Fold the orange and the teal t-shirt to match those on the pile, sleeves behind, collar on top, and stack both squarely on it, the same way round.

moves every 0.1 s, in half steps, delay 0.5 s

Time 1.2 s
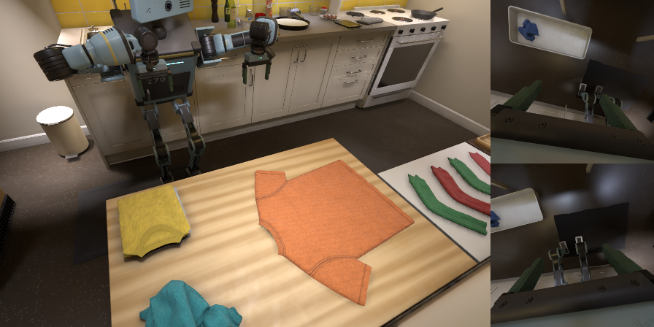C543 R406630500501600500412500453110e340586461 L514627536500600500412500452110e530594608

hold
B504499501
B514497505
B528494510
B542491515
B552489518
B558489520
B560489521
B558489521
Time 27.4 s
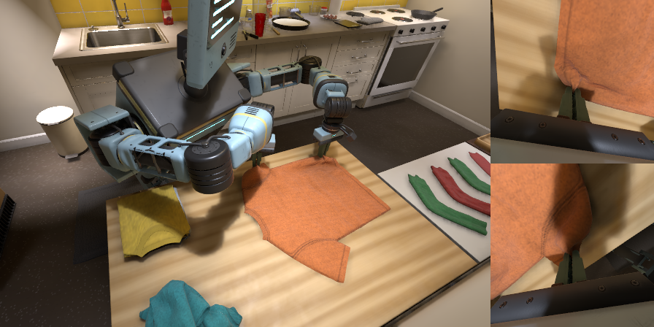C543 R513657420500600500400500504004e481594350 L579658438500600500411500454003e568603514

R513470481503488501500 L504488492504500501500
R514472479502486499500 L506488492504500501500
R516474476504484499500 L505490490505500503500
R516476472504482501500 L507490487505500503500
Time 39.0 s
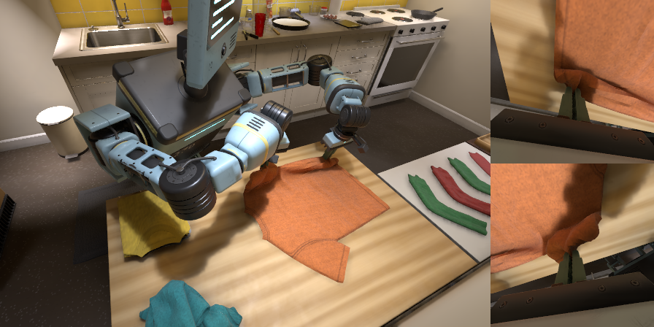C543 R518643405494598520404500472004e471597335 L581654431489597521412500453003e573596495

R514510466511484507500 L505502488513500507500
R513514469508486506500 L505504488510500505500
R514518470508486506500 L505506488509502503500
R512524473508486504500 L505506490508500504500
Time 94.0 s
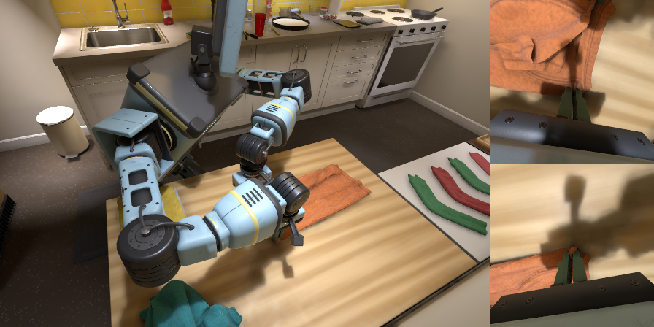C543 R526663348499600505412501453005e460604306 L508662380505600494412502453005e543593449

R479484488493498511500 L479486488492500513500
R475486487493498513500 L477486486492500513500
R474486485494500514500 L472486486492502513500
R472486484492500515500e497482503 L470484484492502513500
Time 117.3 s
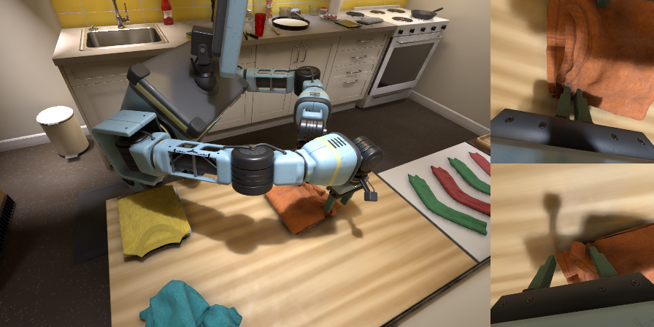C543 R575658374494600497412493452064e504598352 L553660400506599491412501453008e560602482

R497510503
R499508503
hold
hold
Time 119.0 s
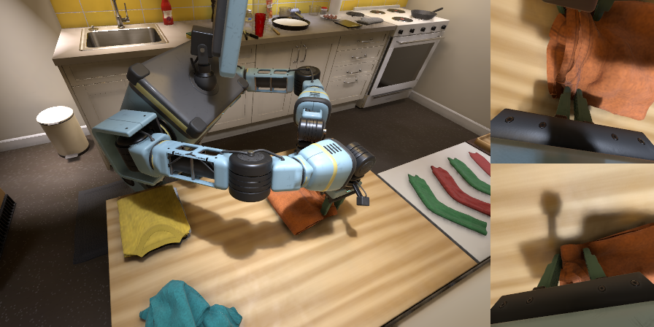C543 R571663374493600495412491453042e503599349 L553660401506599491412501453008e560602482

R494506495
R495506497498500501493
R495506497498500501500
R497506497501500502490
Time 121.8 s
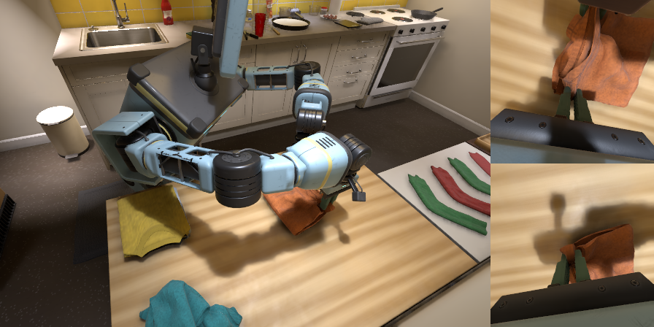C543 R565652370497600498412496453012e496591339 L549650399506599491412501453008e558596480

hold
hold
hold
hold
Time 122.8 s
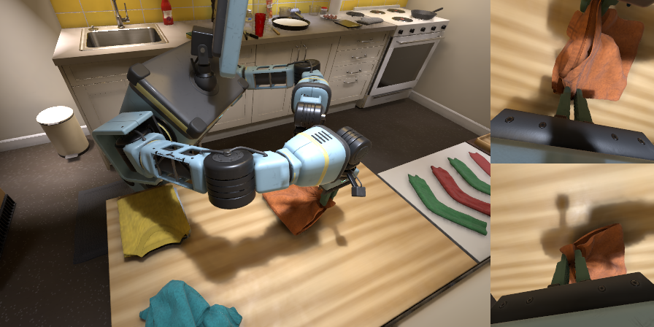C543 R563646369500600500412500453012e493588336 L548645398506599491412501453008e558594479

R475464489501502502500 L475462489500504500500
R473460488501504502500 L475462489
R473460488500504500500 L475462489501504502500e487474485
R470462486500504500500 L476462491500506500500
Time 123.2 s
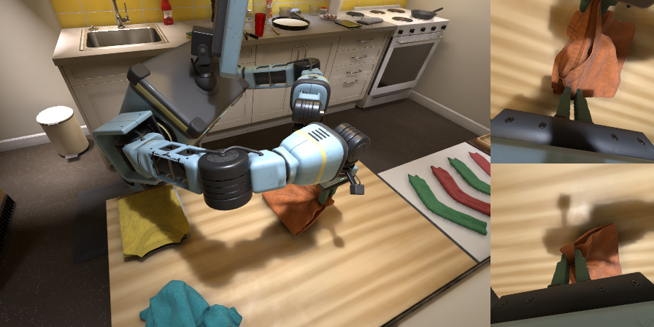C543 R561642368501600500412501453012e490586334 L545642397506599491412501453008e557592477

R469462487500506500500 L477462493500506500500
R465462490500508500500 L477462495500506500500
R465460494500508500500e469474489 L477462499500508500500
R460462500500512500500 L477462505500512500500
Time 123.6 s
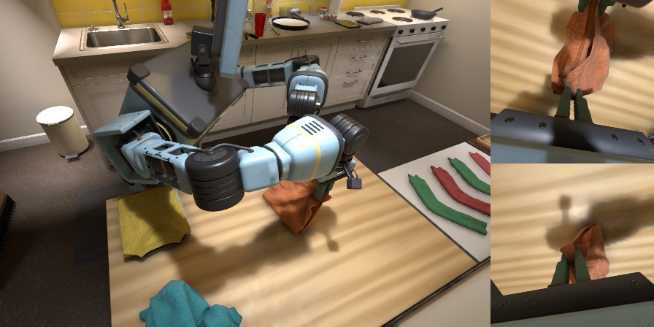C543 R555634365501600500411501454012e486582331 L540634394506599491411501455008e555588474

R456462506501516502500 L475462512500518500500
R453466511501518502500 L473466519500520500500
R452470515500520500500 L471472522501520502500
R451478518500520500500e478498484 L472478524501520502500e498486513
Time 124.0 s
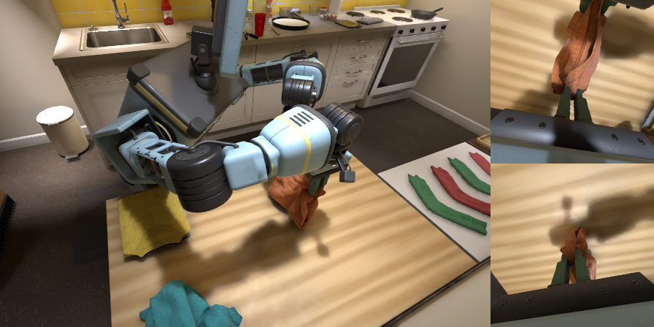C543 R549626363501600500409501458012e479578327 L535625393505599491409501459008e552583471

R451486518501520502500e483504485 L474484523502520499500
R451492518501520502500e483506485 L476490522502522499500
R452492520500522500500e484510484 L476494522500522500500
R452494521501522502500e484502488 L474494525501520502500
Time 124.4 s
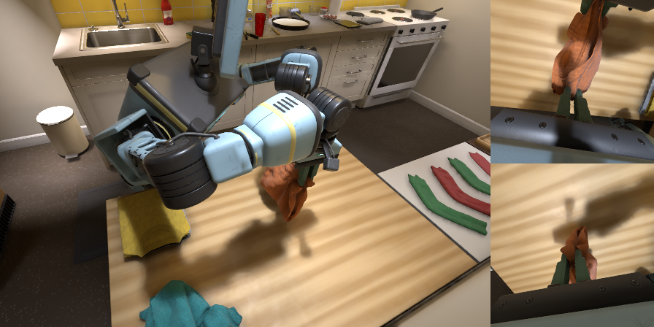C543 R540618363501600500405501468012e473573324 L529618395504599490405501469008e551580472

R453496523501522502500e483494493 L475496527501520502500
R454496527500522500500e485498492 L477496526500522500500
R454498527502520499500e491506492 L477496526500522500500
R456498527503520501500e492504494 L479498526500520500500
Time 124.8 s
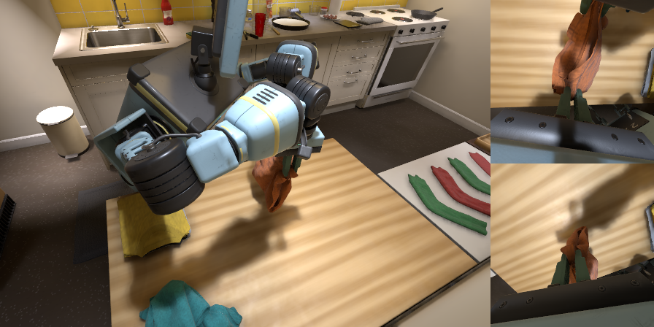C543 R529614367501600500402501483012e468573321 L524614400503599490401501484008e551578474

R458498526501520502500e496504495 L481498525500520500500
R462498525501518502500e501508496 L483500524501518502500
R466498524500516500500e499502498 L484498522501516502500
R469500520500516500500 L485500519502516499500
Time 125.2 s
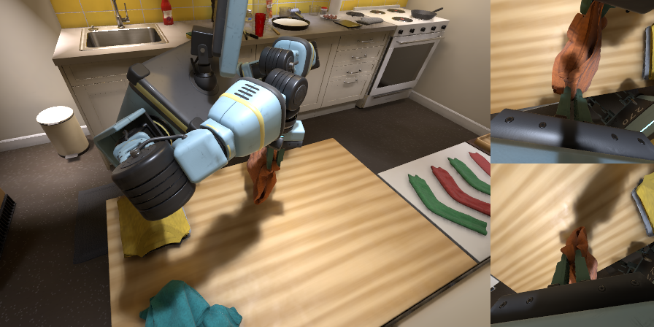C543 R519613373501600500400501499012e464573319 L518613405501599489400501500008e552578477

R474498519502514499500e497500499 L488500516502514499500
R485500511e501506497 L493500511500508500500
hold
hold
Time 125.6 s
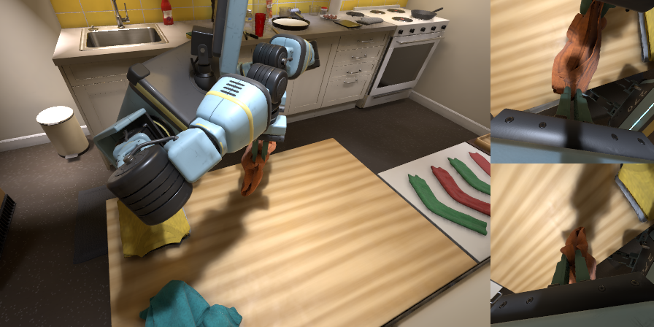C543 R510613378501600501401501513011e463574318 L514612411499599489401501514008e553579480

hold
hold
B499500497
B498500489
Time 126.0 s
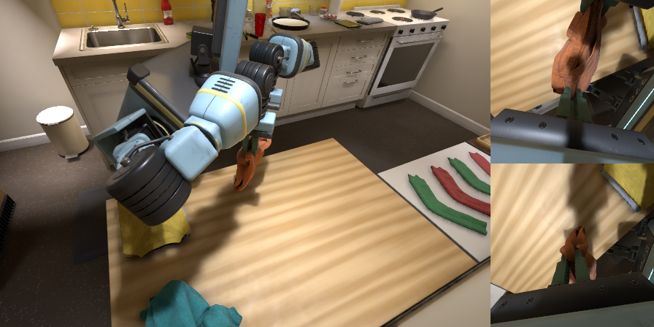C543 R504613382502600501402501522011e463574317 L512612414498599490403500523008e553579481

B496500479
R499498498500502500500 B493500468
B491500457
R498498501 B489500448
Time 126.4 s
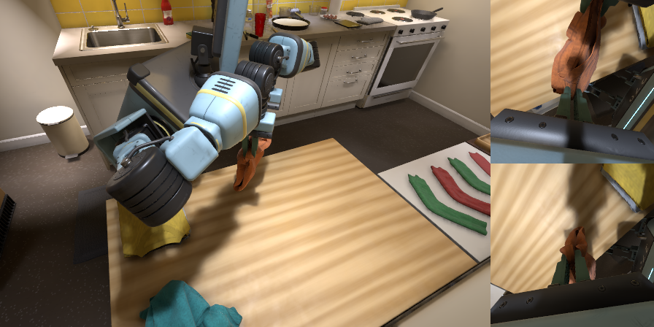C543 R504613382501600501402501522011e463574317 L512612414498599490403501523008e553579481

B488500440
B486500434
B485500428
B484500424
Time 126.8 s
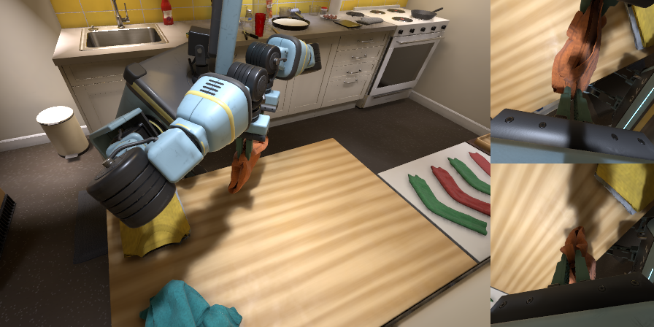C543 R499613379501600501404501527011e454574317 L508612410497599490404500528008e553579475

B484500421
B483501419
B483501420
B484500422
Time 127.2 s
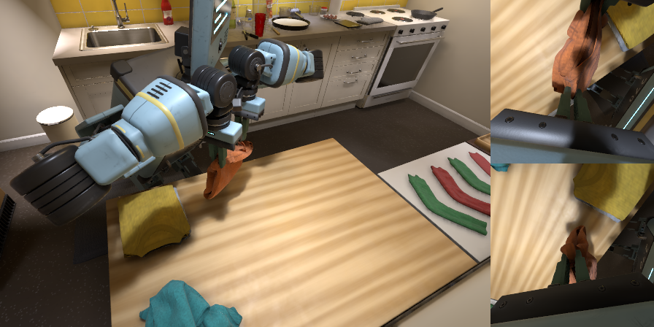C543 R481613371501600501410501544011e426574317 L495612400496599491410500544008e551579456

B485500425
R500500500501500502500 B486500430
B486500436
B488500443
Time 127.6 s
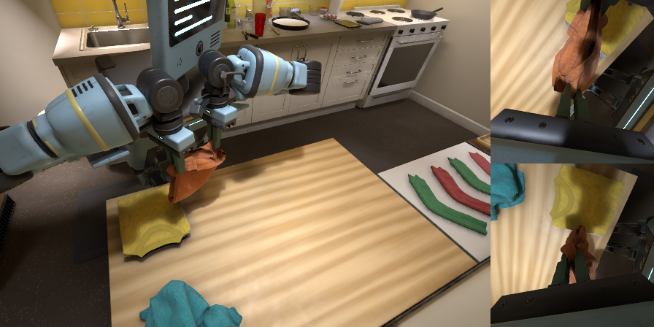C543 R455613365502600501423501564011e389574326 L476612390494599492423500564008e543579432

R500500500 B490500451
B492500461
B494500472
B496500482
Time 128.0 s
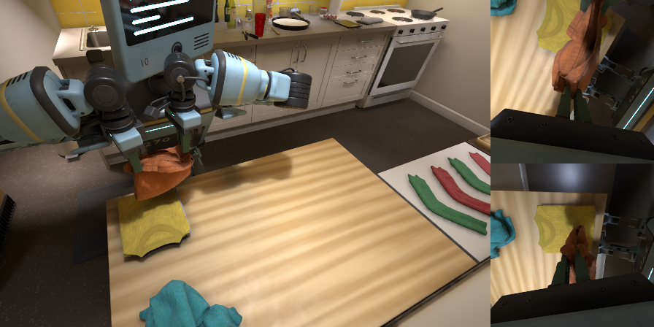C543 R429613365502600500439501579011e356574342 L455612385492599493440500580008e531579410

hold
hold
hold
B500500499
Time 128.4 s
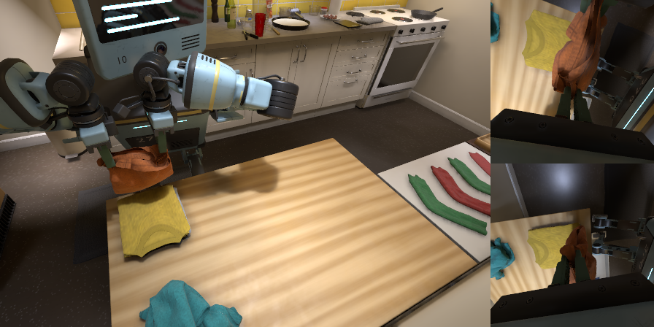C543 R413613369501600500451500587011e337574357 L441612385491599495452501588008e520579398

hold
hold
hold
hold
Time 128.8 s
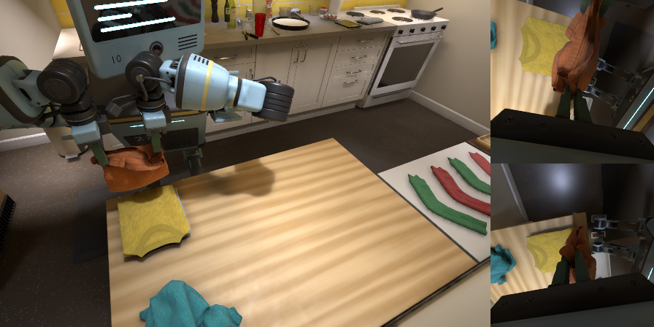C543 R410613370501600500454500589011e334574360 L439612385491599495455501589008e517579396

hold
hold
hold
hold
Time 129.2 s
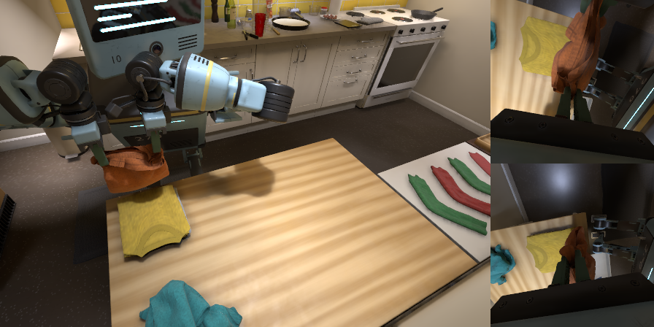C543 R409613370501600500454500589011e333574360 L438612385491599495455501589008e517579396

hold
hold
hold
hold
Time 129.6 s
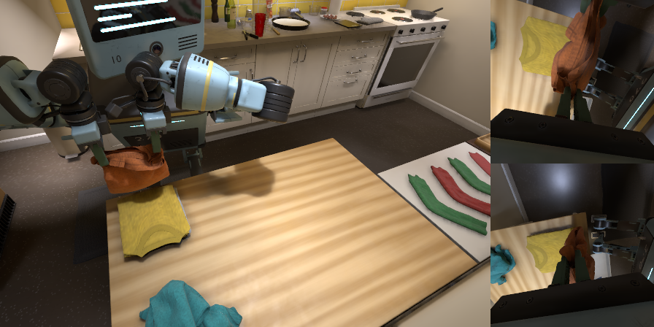C543 R409613370501600500454500589011e333574360 L438612385491599495455501589008e517579396

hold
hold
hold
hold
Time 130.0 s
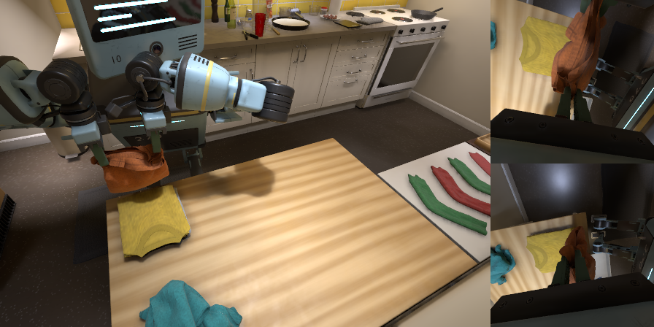C543 R409613370501600500454500589011e333574360 L438612385491599495455501589008e517579396

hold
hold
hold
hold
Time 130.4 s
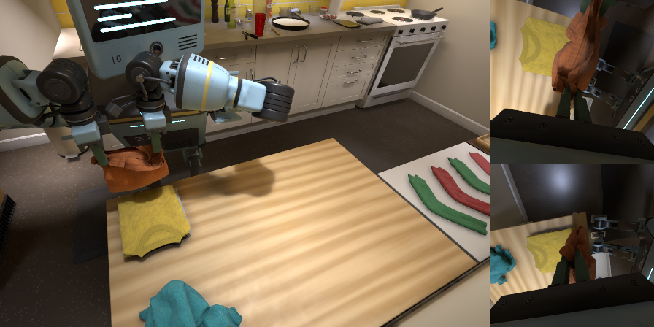C543 R409613370501600500454500589011e333574360 L438612385491599495455501589008e517579396

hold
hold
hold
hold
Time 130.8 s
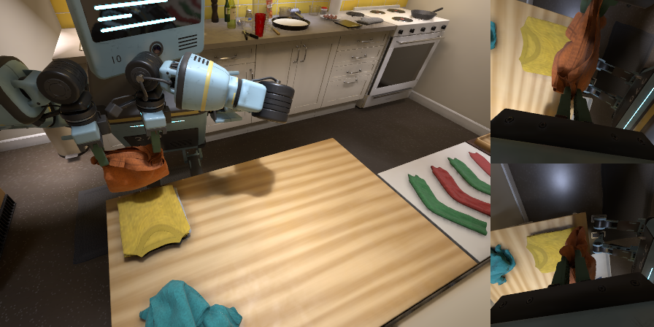C543 R409613370501600500454500589011e333574360 L438612385491599495455501589008e517579396

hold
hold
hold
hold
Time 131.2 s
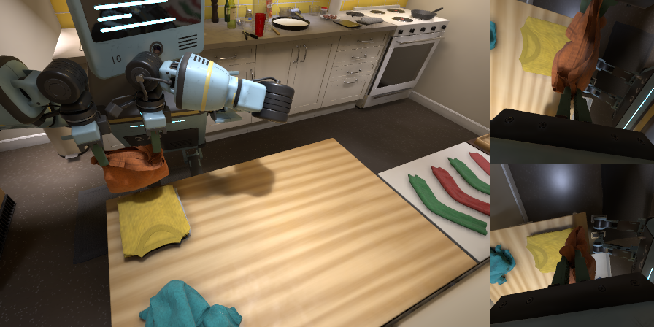C543 R409613370501600500454500589011e333574360 L438612385491599495455501589008e517579396

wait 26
R503502495 L503502495
R507506489 L507506487
R510510486 L509508482
R510512484502502499500 L509510482
R508514485 L508514485
R508516487 L508516487
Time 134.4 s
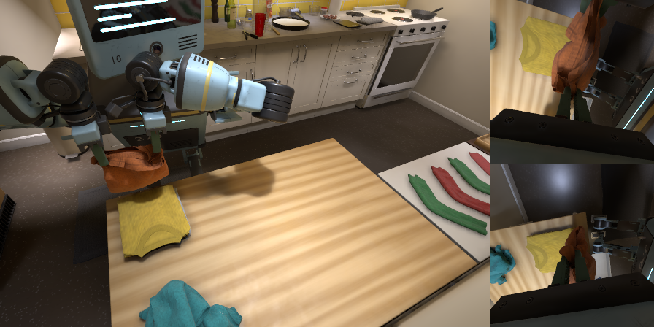C543 R409613370501600500454500589011e333574360 L438612385491599495455501589008e517579396

R507522489 L507520487
R507526489 L507526489
R505528488 L507528489
R506526486 L506526486501500502500
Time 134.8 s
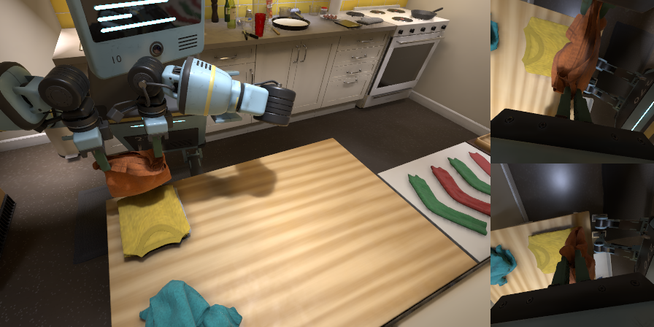C543 R411615367501600501455500589011e335575359 L440614381491599495455500589008e518581396

R509524481 L509524481
R513520475 L511522475
R514520472 L514520472
R516520470e511504494 L516520470
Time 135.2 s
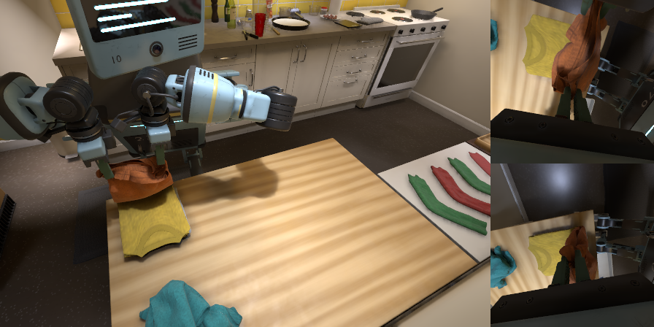C543 R413620364501600501455500589011e336578358 L442619379491599495455500589008e520584395

R516520470 L516520470
R514522472 L512522473
R513524475 L513524475
R511526475 L513526475
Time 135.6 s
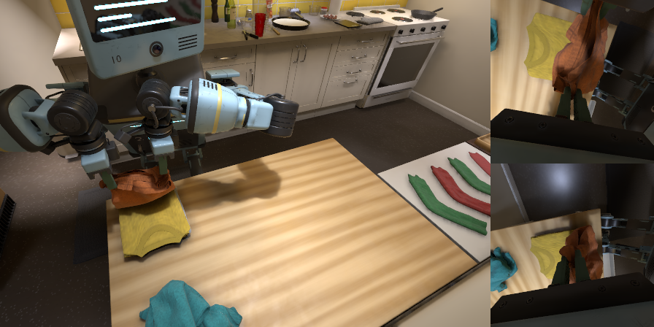C543 R415625360501600501455499589011e337581356 L444624374490599495455500589008e521588394

R512528477 L512528477
R512528477 L510528480e502510499
R510526480 L510528480
R509528481 L510528480
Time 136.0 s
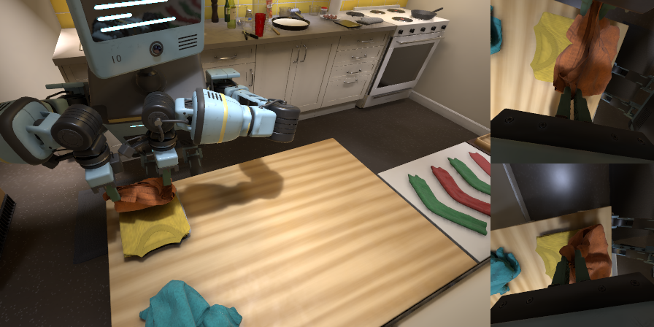C543 R418630354501600501455499589011e340583354 L447629368490599496455500589008e523592394

R509528482 L509528482
R509528482 L507528483
R508526485 L508526485
R507526487 L507526487
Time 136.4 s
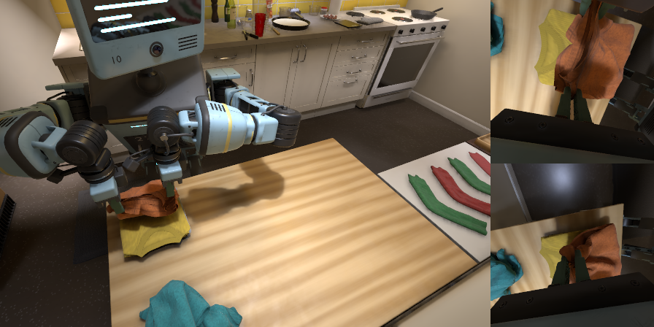C543 R421636349501600501455499589011e342586352 L449635363490599496455500589008e524596394

R505526490 L505526490
R506526492e503508497 L504524492
R504522492e506502498 L504524492
R502520493 L505522494
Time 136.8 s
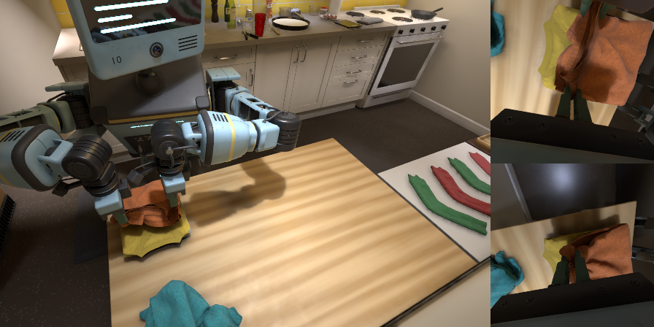C543 R422642345501600501455499589011e344590351 L451641359490599495455500589008e525599394

R503520495 L503520495
R501516496 L501516496
R501508497
L500504500
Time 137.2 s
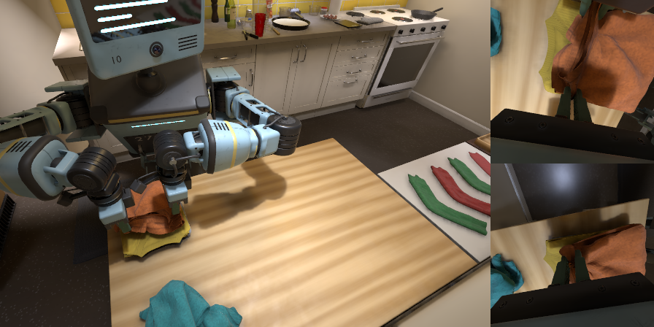C543 R424647343501600501455500589011e345592350 L452646357490599495455500589008e526603394

hold
hold
R500504500 L502502499
R501506497503500501500 L502504499502502499500
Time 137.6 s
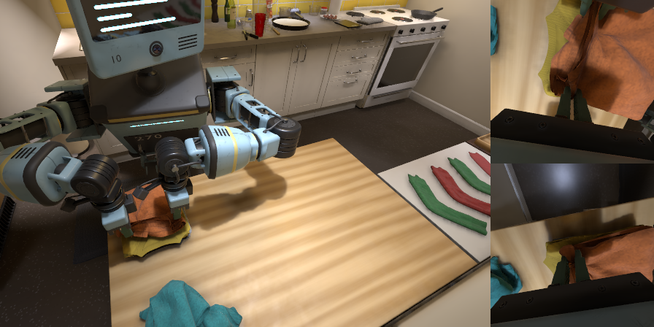C543 R424651342501600501455500589011e346594349 L453650356490599495455500589008e526605394

R501508497505500503500 L501508497504502501500
R501510497508500504500 L501510497504500501500
R501510497508500504500 L501508497504500501500
R501510497507502502500 L499508498504502501500
R501508497505502503500 L499508498504502501500
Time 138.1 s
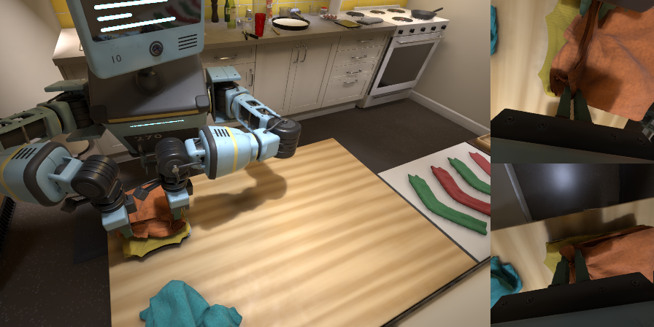C543 R424651342501600501455500589011e346594349 L453650356490599495455500589008e526605394

R501508497503500503500 L501508497
L502504499502500499500
hold
hold
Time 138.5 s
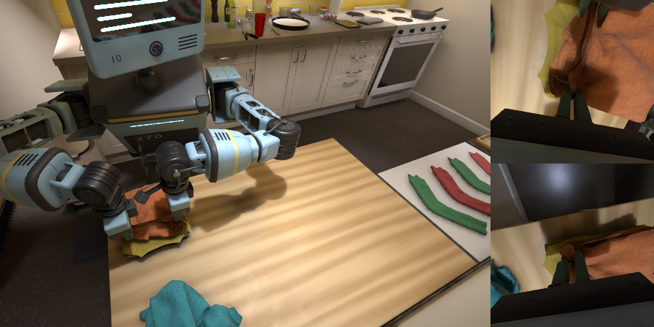C543 R424653341499600506455494589011e348596349 L453652356490599498455497589008e526606394

hold
R499504498 L500504500
hold
R500506500 L500504500
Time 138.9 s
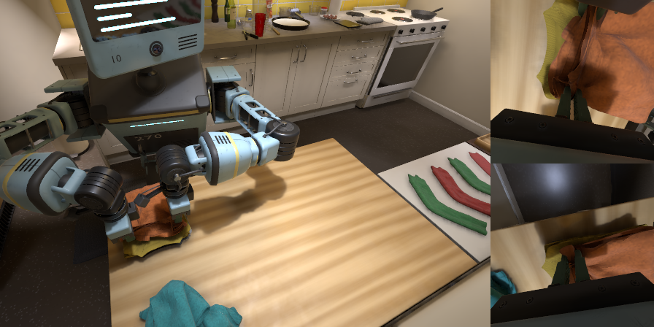C543 R425654341497600508455491589011e349596348 L454653356490599501456495589008e525607393

R500504500500500500510 L500504500500500500510
R500504500500500500507 L499504498500500500506
R501502497500500500512 L501502497500500500507
hold
R503500497500500500510 L501500497500500500510
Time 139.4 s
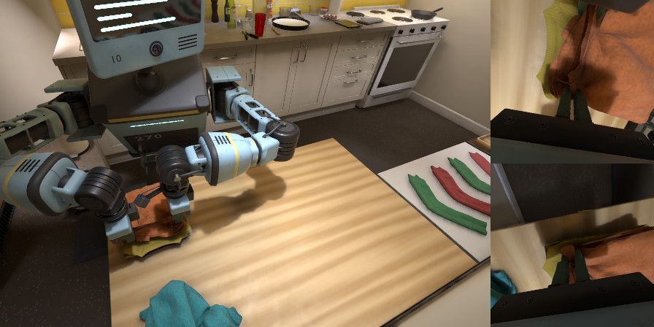C543 R425654341498600508455491589011e349597348 L453653356490599501456495589008e525607393

R503500495 L503500495
R502500493500500500507 L503502495500500500506
R504500492 L503502495
R504500492497500499507 L502502493499500498506
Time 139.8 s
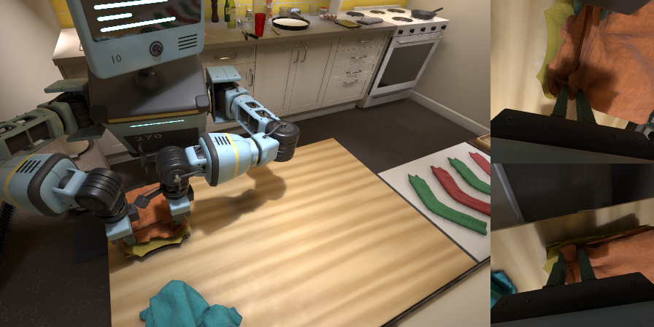C543 R425655341498600508455492589026e349597348 L454654355490599501455495589020e525608393

R504500492 L504500492497500499500
R505500490497500499507 L504500492497500499506
R507502489 L505500490
R505502490499500498507 L505502490500500500506
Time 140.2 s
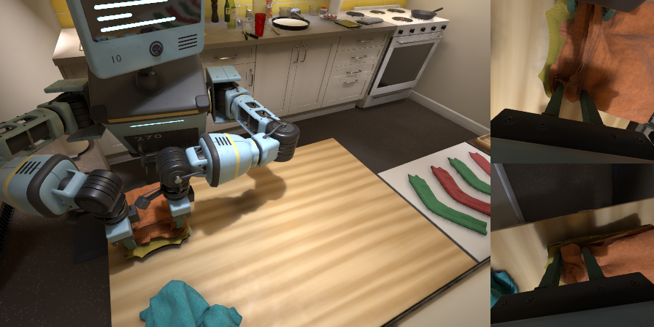C543 R425655339498600508455491589039e350597348 L454654355490599501455495589032e525608393

R505500488497500499500 L505502490
R505500488 L503502491
R504500492 L503500495
L501500497
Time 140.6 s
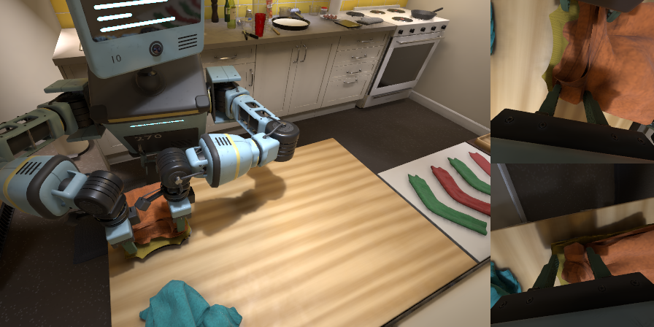C543 R426655338498600507455493589053e351597348 L455653353490600500455496589044e525607393

hold
hold
hold
hold
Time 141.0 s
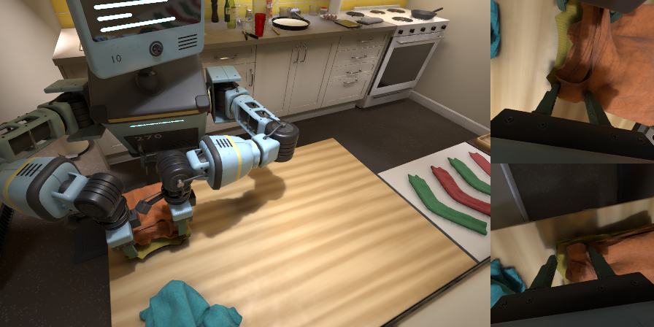C543 R427655335499600506455494589060e352597348 L456654351490600500455496589050e525608393

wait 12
R501494497 L501494497497500499500
R503488497497500499500 L503486497
R503482497497500497500 L505480496495500497500
R503480495497500497500 L507476496e501478502
R503478495496500499500 L509470495497500499500
R503478495 L511466496
